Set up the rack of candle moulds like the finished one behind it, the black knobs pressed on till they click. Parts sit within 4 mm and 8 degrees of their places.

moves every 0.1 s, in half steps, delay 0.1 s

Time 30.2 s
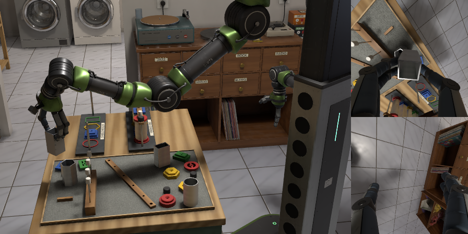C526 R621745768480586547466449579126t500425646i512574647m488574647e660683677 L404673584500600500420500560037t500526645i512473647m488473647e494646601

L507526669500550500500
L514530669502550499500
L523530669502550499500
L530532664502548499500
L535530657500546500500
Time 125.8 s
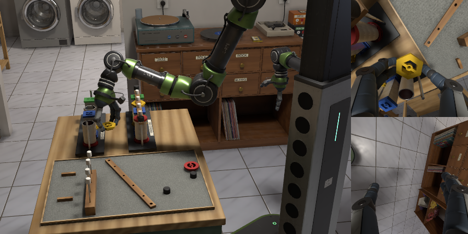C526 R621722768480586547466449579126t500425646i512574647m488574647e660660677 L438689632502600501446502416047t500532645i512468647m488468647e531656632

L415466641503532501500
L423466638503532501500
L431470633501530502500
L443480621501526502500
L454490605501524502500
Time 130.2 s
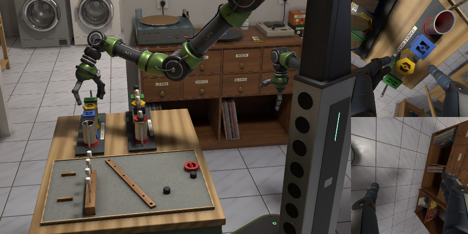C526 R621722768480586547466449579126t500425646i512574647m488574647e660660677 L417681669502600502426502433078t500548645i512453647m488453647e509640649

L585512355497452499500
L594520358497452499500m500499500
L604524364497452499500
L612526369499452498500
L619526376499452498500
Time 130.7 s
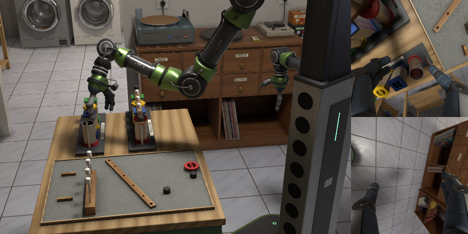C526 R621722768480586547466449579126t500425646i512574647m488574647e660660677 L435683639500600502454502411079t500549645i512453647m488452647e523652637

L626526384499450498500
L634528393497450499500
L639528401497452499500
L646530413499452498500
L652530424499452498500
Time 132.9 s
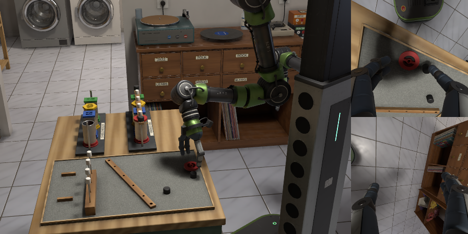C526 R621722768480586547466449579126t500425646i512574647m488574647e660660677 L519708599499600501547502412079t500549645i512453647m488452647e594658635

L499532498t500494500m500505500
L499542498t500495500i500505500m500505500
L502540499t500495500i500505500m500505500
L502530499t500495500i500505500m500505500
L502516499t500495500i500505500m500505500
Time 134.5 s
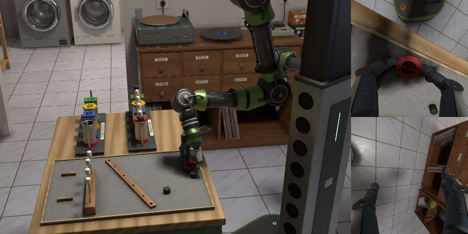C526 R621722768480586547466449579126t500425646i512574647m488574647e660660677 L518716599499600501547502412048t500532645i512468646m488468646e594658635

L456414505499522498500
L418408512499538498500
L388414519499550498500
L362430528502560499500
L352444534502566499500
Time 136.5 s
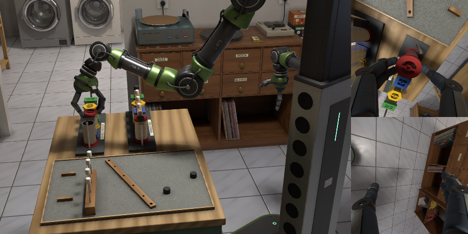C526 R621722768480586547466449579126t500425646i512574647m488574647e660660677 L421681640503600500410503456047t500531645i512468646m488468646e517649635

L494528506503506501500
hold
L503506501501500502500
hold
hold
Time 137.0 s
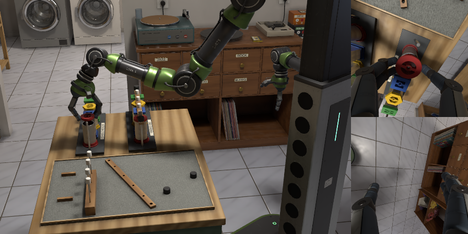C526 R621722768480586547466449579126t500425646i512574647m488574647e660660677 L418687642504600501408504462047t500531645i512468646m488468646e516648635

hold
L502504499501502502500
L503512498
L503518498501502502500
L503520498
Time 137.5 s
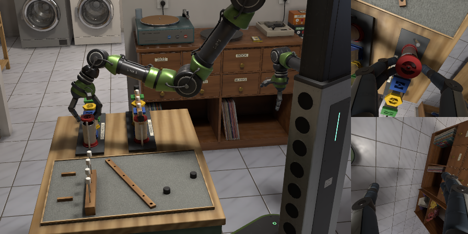C526 R621722768480586547466449579126t500425646i512574647m488574647e660660677 L418688642502600501407503463047t500531645i512468646m488468646e517649635

L502518499
L502514499
L503510501
L503506501
hold
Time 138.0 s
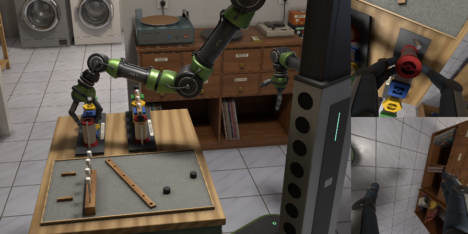C526 R621722768480586547466449579126t500425646i512574647m488574647e660660677 L418692642502600501407502463047t500531645i512468646m488468646e518649635

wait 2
L503500498t500491498i500508499m500508499
Lt500497500i500503500m500503500
Lt500501500i500499500m500499500
L503496501t500502500i500498500m500498500
L503486501t500503500i500497500m500497500
L503474501t500504500i500496500m500496500
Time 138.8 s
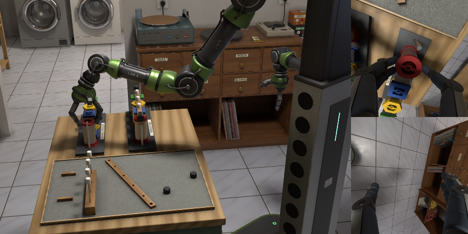C526 R621722768480586547466449579126t500425646i512574647m488574647e660660677 L418692642502600501407502463051t500534645i512466647m488466647e518649635

L502468499t500508500i500493500m500493500
L502472499i500495500
L502482499m500496500
hold
Li500499500
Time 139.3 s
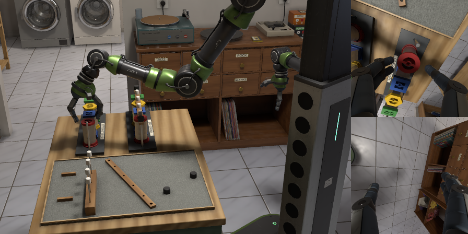C526 R621722768480586547466449579126t500425646i512574647m488574647e660660677 L418688642502600501407502463065t500541645i512460647m488459647e517649635

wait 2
Lt500502501i500498500m500498500
Lt500510503i500490502m500490502
Lt500522502i500480502m500480502
Lt500528500i500472500m500476501
Lm500476498
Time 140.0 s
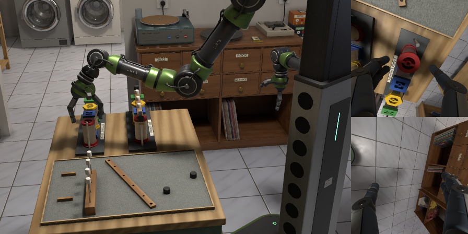C526 R621722768480586547466449579126t500425646i512574647m488574647e660660677 L418688642502600501407502463093t500556648i512446649m488446649e517649635

Lt500514498i500485498
hold
hold
hold
L509486492t500492500i500508500m500508500
L518476480t500488500i500512500m500512500
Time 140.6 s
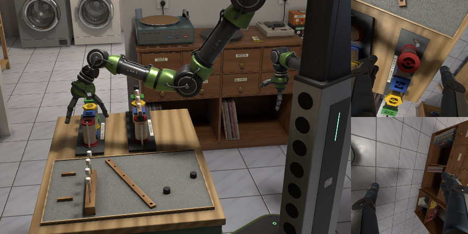C526 R621722768480586547466449579126t500425646i512574647m488574647e660660677 L418688642502600501407502463126t500575646i512426647m488426647e517649635

L538470451498496501500
L559472420498492501500t500490499i500510499m500510499
L580478393498490501500t500490499i500510499m500510499
L591482377500488500500t500489500i500511500m500511500
L597486371500488500500t500489500i500512500m500512500
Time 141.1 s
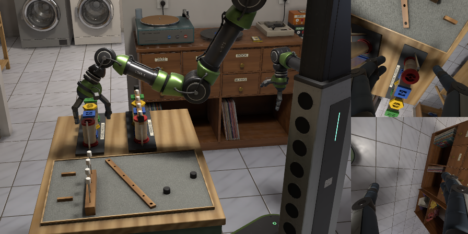C526 R621722768480586547466449579126t500425646i512574647m488574647e660660677 L428683628501600501409501459096t500557646i512444646m488445646e524653631

L598488368498488501500t500488498i500512497m500513497
L598498368498488501500t500489495i500512493m500512493
L594508370498488501500t500488489i500513487m500513487
L589528380498488501500t500487486i500512487m500512487
L576548395498490501500t500488489i500511491m500511491
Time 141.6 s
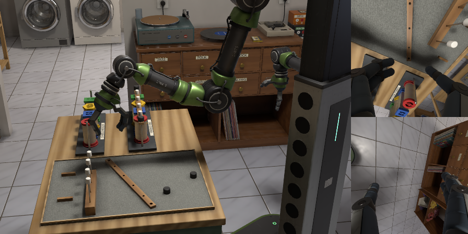C526 R621722768480586547466449579126t500425646i512574647m488574647e660660677 L448682599500600501413500451058t500539639i512464637m488465637e540659623

L560574421497492499500t500494496i500499500m500499500
L541592445499494498500t500499500i500500499m500500499
L523600469499496498500t500500499i500502499m500503499
L512598486t500499498i500503497m500502497
L505584497498498501500i500503499m500502499
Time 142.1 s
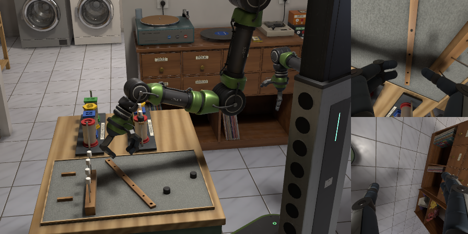C526 R621722768480586547466449579126t500425646i512574647m488574647e660660677 L458699585500600500416501446044t500531631i512470632m488471632e552661623

L503568501t500496499i500503499m500502499
L503546501t500496498m500503499
L502530499t500497500i500502500m500502500
L502514499t500497499i500503499m500503499
Lt500500501i500501500m500500501
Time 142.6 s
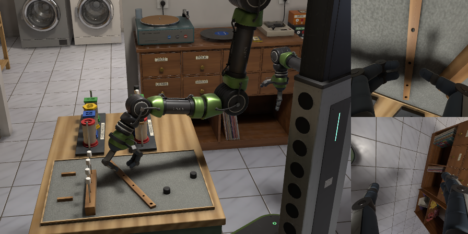C526 R621722768480586547466449579126t500425646i512574647m488574647e660660677 L458712585500600500416500446036t500527629i512474630m488474630e554662624

hold
hold
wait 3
L502516499
L502532499
L503544501
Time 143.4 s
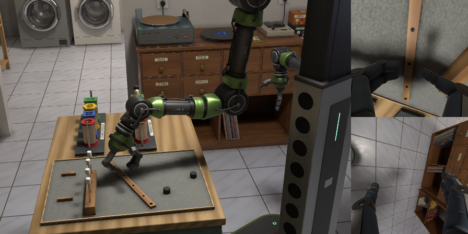C526 R621722768480586547466449579126t500425646i512574647m488574647e660660677 L458714585500600500416500446036t500527630i512474630m488474631e554662624

L503540501
L503530501
L502518499
hold
hold
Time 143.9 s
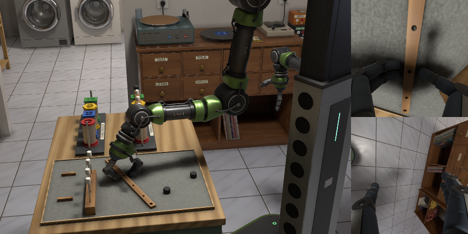C526 R621722768480586547466449579126t500425646i512574647m488574647e660660677 L458720585500600500416500446035t500526629i512474630m488474631e554662624

L503504501m500500499
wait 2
Lt500496500i500505500m500505500
hold
Li500505500
Lt500496500i500505500m500505500
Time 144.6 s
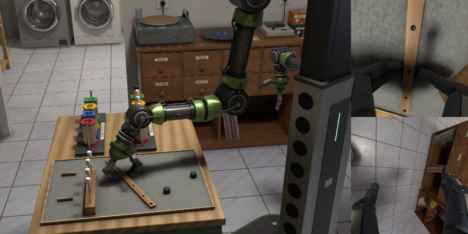C526 R621722768480586547466449579126t500425646i512574647m488574647e660660677 L458720585499600499416499446031t500525629i512477630m488477630e554662624

Lt500496500i500505500m500505500
Lt500496500i500505500m500505500
Lt500496500i500505500m500505500
Lt500496500i500505500m500505500
Lt500496501i500505500m500505500
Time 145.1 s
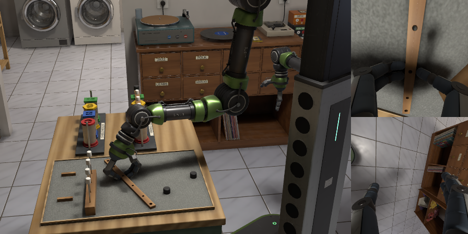C526 R621722768480586547466449579126t500425646i512574647m488574647e660660677 L458720585499600499416499446020t500521629i512484631m488484630e554662624

Lt500501501i500499500m500505500
Lt500498499i500502499m500501499
Lt500493496i500505497m500504497
Lt500488494i500509496m500507496
Lt500487493i500509495m500508495
Lt500489494m500508496
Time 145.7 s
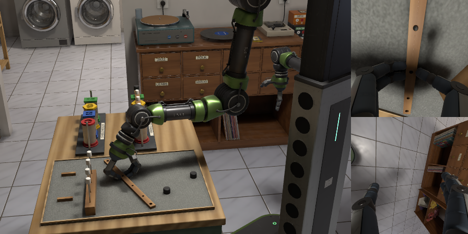C526 R621722768480586547466449579126t500425646i512574647m488574647e660660677 L458721585499600499416499446015t500519628i512487630m488487630e554662624

Li500509496
L503492501t500490495
L503474501
L497444507
L491408520500504500500
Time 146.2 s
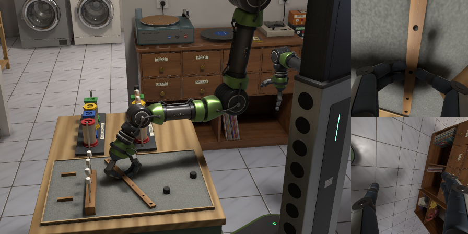C526 R621722768480586547466449579126t500425646i512574647m488574647e660660677 L458720585500600500416500446015t500518628i512487630m488487630e555662624

L479386546500508500500
L463382578500512500500
L448396611499516498500
L436416633501518497500
L430434646501520497500
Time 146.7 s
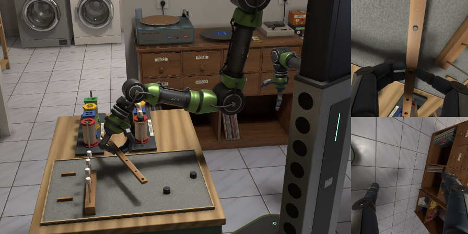C526 R621722768480586547466449579126t500425646i512574647m488574647e660660677 L454701594500600499414499450015t500518628i512487630m488487630e550661624

L428450651502520499500
L428460654502522499500
L428464654502522499500
L426466655502522499500
L426466655500522500500
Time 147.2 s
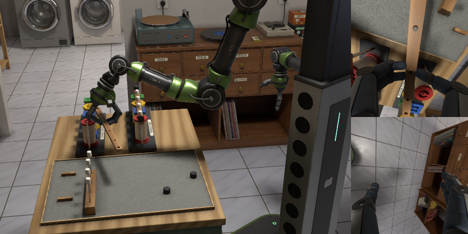C526 R621722768480586547466449579126t500425646i512574647m488574647e660660677 L437688629501600499406501465015t500518628i512487630m488487630e535657630

L429468653500520500500
L431468648500520500500
L438474636502518499500
L443480621502518499500
L454496598502514499500
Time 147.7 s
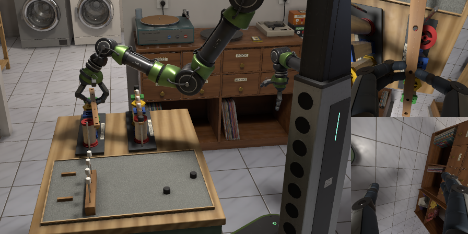C526 R621722768480586547466449579126t500425646i512574647m488574647e660660677 L422681662502600498402502480015t500518628i512487630m488487630e518648642

L466512575500510500500t500490496i500510494
L478522549500506500500
L489524528501504502500
L496518512
hold
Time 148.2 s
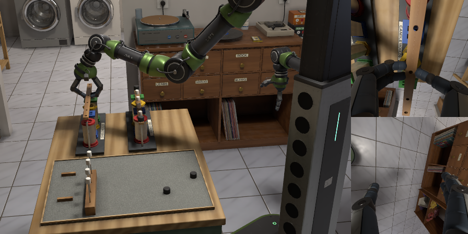C526 R621722768480586547466449579126t500425646i512574647m488574647e660660677 L414684678503600498401503487015t500519628i512487630m488487630e509641650

hold
hold
hold
L506502499
L508508498497500499500
L508512498
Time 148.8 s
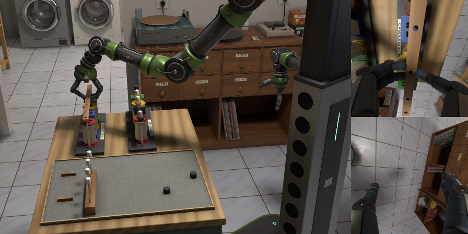C526 R621722768480586547466449579126t500425646i512574647m488574647e660660677 L414685678503600499401503487015t500519628i512487630m488487630e510641650

L504512500
L503512501
L503510501
L502508499
L503506498
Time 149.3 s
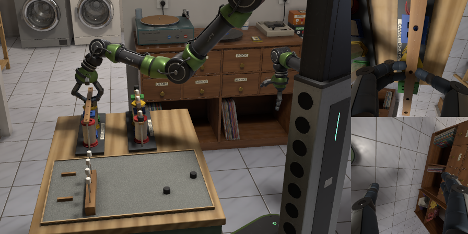C526 R621722768480586547466449579126t500425646i512574647m488574647e660660677 L415689678503600497401503487015t500519628i512487630m488487630e510641650

hold
hold
hold
L502504499
L502508499
L502512499
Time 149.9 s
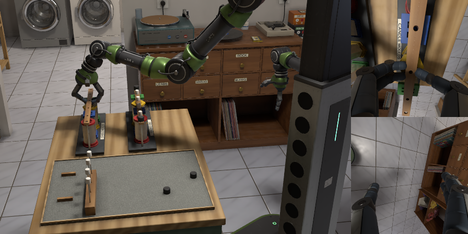C526 R621722768480586547466449579126t500425646i512574647m488574647e660660677 L415690678503600497401503487015t500519628i512487630m488487630e511642650

L502512499
L503510498
L504506500
hold
L502500499
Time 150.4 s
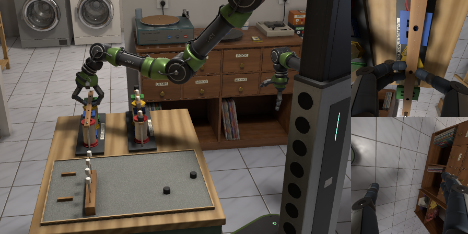C526 R621722768480586547466449579126t500425646i512574647m488574647e660660677 L415693678503600497401503487015t500519628i512487630m488487630e511642650

L502498499
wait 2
L502498499t500495498i500505498m500505498
L502500499t500500499i500501500m500501500
Lt500501500i500499500m500499500
L503496498t500503500i500497500m500497500
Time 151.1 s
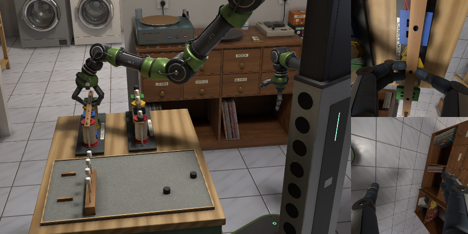C526 R621722768480586547466449579126t500425646i512574647m488574647e660660677 L415693678503600497401503487015t500519628i512487630m488487630e511642650

L502482499t500504500i500496499m500496499
L502468499t500507500i500491499m500491499
L503460501t500505501i500492500m500492500
L504466500t500501501
L504478500m500497501
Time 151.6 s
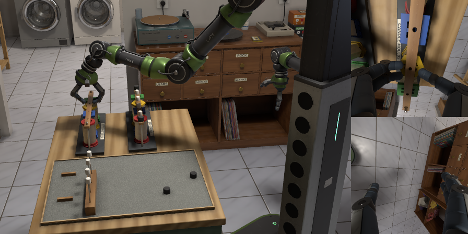C526 R621722768480586547466449579126t500425646i512574647m488574647e660660677 L415689678503600497401503487030t500526628i512479630m488479630e510641650

hold
L502494499
hold
hold
Lt500501500
Lt500507506i500494506m500494506
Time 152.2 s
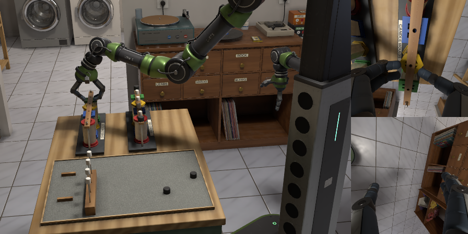C526 R621722768480586547466449579126t500425646i512574647m488574647e660660677 L415687678503600497401503487031t500525629i512476630m488476631e510641650

L503498501t500522516i500479515m500479515
Lt500539516i500461516m500461516
Lt500539511i500457510m500458510
Lt500526503
Lt500515499i500485499m500485499
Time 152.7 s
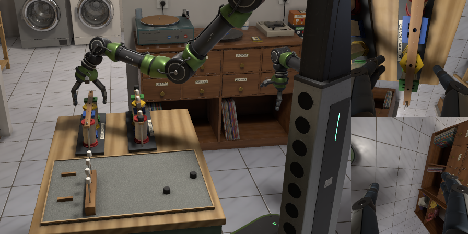C526 R621722768480586547466449579126t500425646i512574647m488574647e660660677 L415687678503600497401503487114t500565647i512434648m488434648e510641650

Li500496499
Lt500504499
L502496496t500497500i500504500m500504500
L504486488500498500500t500488500i500512500m500513500
L507476473500494500500
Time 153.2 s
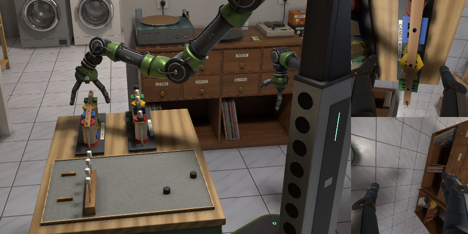C526 R621722768480586547466449579126t500425646i512574647m488574647e660660677 L415686678503600497401503487126t500573646i512429647m488428647e510641650

L513472436501486502500t500490499i500510499m500510499
L519476397501478502500t500490499i500510499m500510499
L528484361501470502500t500489500i500511500m500511500
L531486343501466502500t500489500i500512500m500511500
L533490335499464503500t500488500i500512500m500512500
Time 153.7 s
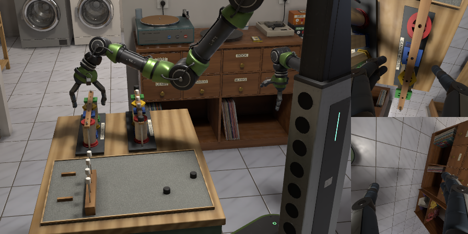C526 R621722768480586547466449579126t500425646i512574647m488574647e660660677 L418682660502600499404502474091t500555646i512447647m488447647e514645643

L532490333498464501500t500489500i500511500m500511500
L532490333498464501500t500489500i500512500m500512500
L532490333500464500500t500488500i500512500m500512500
L532490333501464502500t500488500i500512500m500512500
L533490335499464503500t500498500i500502500m500502500
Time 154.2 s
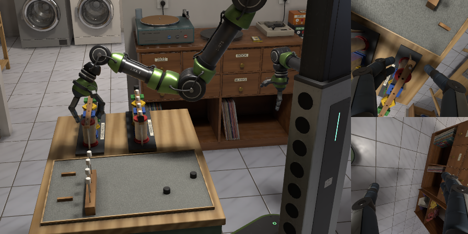C526 R621722768480586547466449579126t500425646i512574647m488574647e660660677 L424680624501600500414501449057t500538646i512464647m488464647e520651631

L530490341499464503500t500492498i500507499m500507499
L529490351498466501500t500498500i500501500m500501500
L527492367500470500500t500490498i500507499m500507499
L524496385500476500500t500498500i500502500m500502500
L519502409498480501500t500494499i500505499m500505499
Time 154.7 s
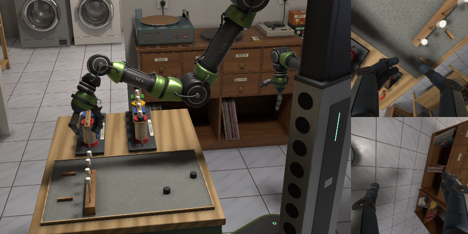C526 R621722768480586547466449579126t500425646i512574647m488574647e660660677 L429679591500600500429501429041t500529645i512471646m488471646e521651620

L516508430498486501500t500502501i500500501m500500501
L511514456498490501500
L508514474
L505510490
hold
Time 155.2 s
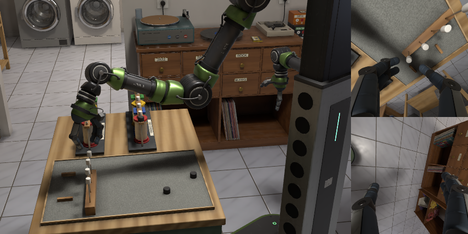C526 R621722768480586547466449579126t500425646i512574647m488574647e660660677 L431681579500600500436500423041t500529645i512471647m488471647e522651615

L502500499
hold
hold
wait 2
L503514501500498500500t500495500i500506499m500506499
L503530501
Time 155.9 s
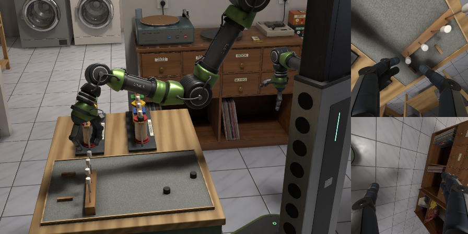C526 R621722768480586547466449579126t500425646i512574647m488574647e660660677 L431682579500600500436500423041t500529645i512471647m488471647e522651615

L504542500t500495500i500506500m500506500
L504538500t500495500i500505500m500505500
L504526500t500495500i500504500m500505500
L503514501t500495500i500505500m500505500
Lt500495500i500505500m500505500
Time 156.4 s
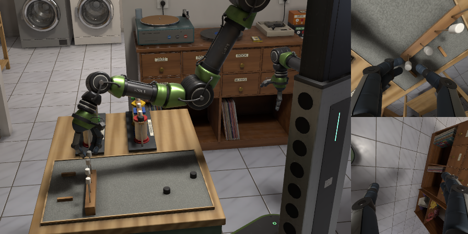C526 R621722768480586547466449579126t500425646i512574647m488574647e660660677 L431689579500600500437500423025t500521645i512480647m488480647e523652615

Lt500495500i500505500m500505500
Lt500495500i500505500m500505500
Lt500495500i500505500m500505500
Lt500495500i500505500m500505500
Lt500495500i500505500m500505500
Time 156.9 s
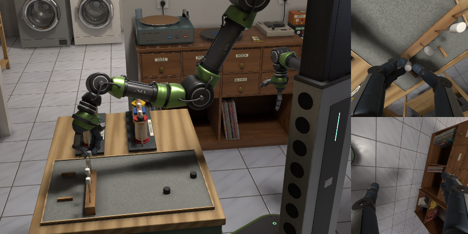C526 R621722768480586547466449579126t500425646i512574647m488574647e660660677 L431690579500600500437500423012t500515645i512486647m488486647e523652616

L503496498t500495500i500505500m500505500
Lt500499500i500501500m500501500
Lt500495497i500504498m500504498
L503494501t500490495i500508496m500507496
L503480501t500487493i500510495m500510495
L503460501t500488495m500509496
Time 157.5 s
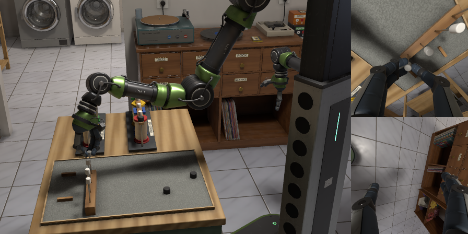C526 R621722768480586547466449579126t500425646i512574647m488574647e660660677 L431690579500600500437500423004t500511645i512489647m488490646e523652615

L502430503i500510496
L501406509500504500500
L496388535500510500500
L489384567500516500500
L483394606502522499500
